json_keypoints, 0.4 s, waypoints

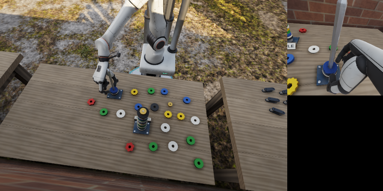R 451 -266 53, 20 38 -91, 89 -45 1, 29, tips 23 32 158, 23 101 160, 9 64 89, -14 60 79, -31 59 73. Base. Camera 922 -24 853, -49 -2 -87, -11 99 4
{"arm": {"points": [427.0, -311.1, 161.6, 428.9, -254.9, 52.7, 472.6, -277.1, 53.1], "thumb": [23.2, 32.1, 157.8], "index": [22.9, 100.8, 159.9], "middle": [9.1, 64.1, 88.8], "ring": [-14.0, 60.3, 79.5], "little": [-30.8, 59.1, 72.6]}, "base": [0.0, 0.0, 0.000]}

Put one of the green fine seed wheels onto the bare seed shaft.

{"arm": {"points": [467.6, -375.2, 168.9, 462.7, -318.3, 60.1, 511.6, -338.3, 60.3], "thumb": [22.2, 29.7, 161.0], "index": [22.0, 103.8, 162.0], "middle": [9.2, 62.8, 97.5], "ring": [-13.9, 57.0, 88.9], "little": [-30.4, 56.9, 79.0]}}
